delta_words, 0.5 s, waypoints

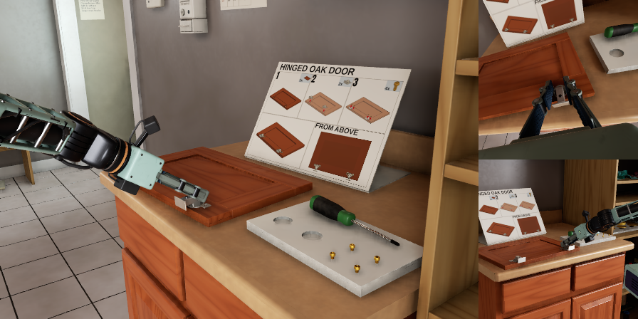R -104 328 863, 64 57 52, 64 -1 -77, 27. Base. Camera 378, -1 29 96, 100 3 0

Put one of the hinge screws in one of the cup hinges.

R up 46 B500500500
